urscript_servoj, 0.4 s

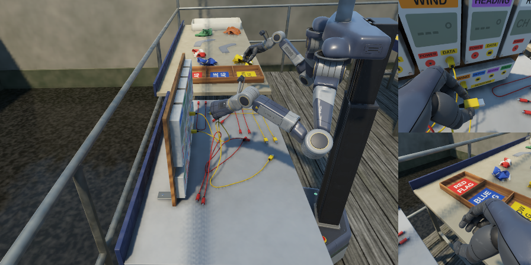R joints 89 38 -47 109 46 -79 42, 456 -464 247, 49 37 -79, 64 -77 4, 26, tips 15 26 124, 21 67 126, 4 67 125, -12 68 122, -28 70 109. L joints 76 51 -80 108 61 -56 43, 510 198 202, 13 -62 -78, -99 -16 -3, 6, tips 15 -30 124, 16 -56 126, 7 -45 63, -10 -42 56, -22 -41 51. Torso joints 613. Base. Camera 299 1327 809, 22 -82 -53, -97 -24 -3
servoj([1.5578, 0.6676, -0.8156, 1.8959, 0.7991, -1.3744, 0.7298]) # right
rq_move(186) # right
set_thumb([0.015, 0.026, 0.124]) # right
set_index([0.021, 0.067, 0.126]) # right
set_middle([0.004, 0.067, 0.125]) # right
set_ring([-0.012, 0.068, 0.122]) # right
set_little([-0.028, 0.070, 0.109]) # right
servoj([1.3343, 0.8839, -1.3939, 1.8865, 1.0719, -0.9836, 0.7447]) # left
rq_move(239) # left
set_thumb([0.015, -0.030, 0.124]) # left
set_index([0.016, -0.056, 0.126]) # left
set_middle([0.007, -0.045, 0.063]) # left
set_ring([-0.010, -0.042, 0.056]) # left
set_little([-0.022, -0.041, 0.051]) # left
set_torso([0.613])
set_base([0.000, 0.000, 0.0000])

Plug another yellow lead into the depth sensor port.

rq_move(187) # right
set_index([0.021, 0.066, 0.125]) # right
set_middle([0.004, 0.068, 0.125]) # right
set_little([-0.028, 0.071, 0.109]) # right
servoj([1.1388, 0.7297, -1.3956, 2.0041, 0.4665, -1.1285, 1.2997]) # left
rq_move(255) # left
set_thumb([0.017, -0.045, 0.120]) # left
set_index([0.018, -0.043, 0.121]) # left
set_ring([-0.011, -0.042, 0.056]) # left
set_little([-0.021, -0.041, 0.051]) # left
set_base([0.000, 0.000, 0.0004])
